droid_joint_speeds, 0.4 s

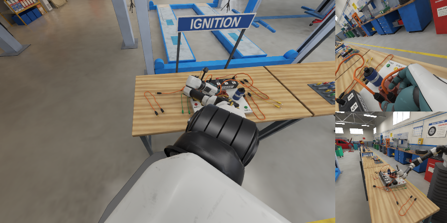R joints -7 52 62 4 -105 -157, 120 -769 158, -19 -87 -45, -96 27 -11, 16, tips 15 25 125, 15 68 125, 6 43 72, -10 40 69, -21 39 60. Torso joints 445. Base. Head -52 55. Camera 34 -64 736, 35 -45 -82, -79 -61 0

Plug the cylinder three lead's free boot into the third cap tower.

[0.00, 0.00, 0.00, 0.00, 0.00, 0.00, 0.89, 0.001, 0.015, 0.000, 0.000, -0.009, 0.003, 0.001, 0.000, 0.002, 0.002, -0.001, -0.006, 0.000, 0.000, 0.000, 0.000, 0.000, 0.000, 0.000, 0.00, 0.00]
